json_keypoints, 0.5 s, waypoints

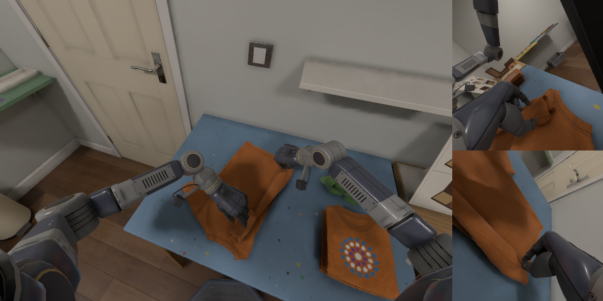R 557 -209 841, 26 -23 -94, 54 84 -5, 0, tips 14 40 125, 17 51 126, 6 45 63, -10 43 56, -22 42 51. L 332 -25 852, -18 -29 -94, 50 79 -35, 18, tips 14 -24 124, 15 -70 126, 6 -44 74, -10 -40 65, -22 -40 58. Base. Camera 111 2 1460, 64 2 -77, 4 -100 0
{"right": {"points": [525.0, -181.6, 954.0, 551.4, -217.1, 842.0, 562.2, -200.2, 841.0], "thumb": [13.5, 40.3, 124.7], "index": [17.5, 50.9, 125.6], "middle": [6.2, 44.7, 62.7], "ring": [-9.9, 42.8, 55.9], "little": [-21.9, 41.6, 51.0]}, "left": {"points": [353.9, 10.0, 964.5, 341.3, -10.2, 845.3, 322.3, -40.2, 858.4], "thumb": [14.3, -23.8, 124.4], "index": [15.3, -69.6, 126.2], "middle": [6.3, -43.6, 73.9], "ring": [-9.6, -40.2, 65.3], "little": [-21.7, -40.3, 58.0]}, "base": [0.0, 0.0, 0.000]}

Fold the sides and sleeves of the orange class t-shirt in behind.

{"right": {"points": [525.9, -181.2, 954.1, 551.4, -217.1, 842.1, 562.2, -200.3, 840.9], "thumb": [16.5, 59.0, 117.7], "index": [19.5, 32.8, 117.9], "middle": [6.2, 44.5, 62.8], "ring": [-10.0, 43.1, 55.7], "little": [-21.5, 41.4, 51.3]}, "left": {"points": [355.1, 13.1, 962.3, 343.4, -6.2, 842.8, 323.8, -37.0, 856.0], "thumb": [14.5, -24.0, 124.7], "index": [14.8, -70.5, 125.3], "middle": [6.3, -44.3, 73.4], "ring": [-9.6, -40.5, 65.0], "little": [-20.8, -38.6, 59.8]}, "base": [0.0, -0.3, 0.000]}
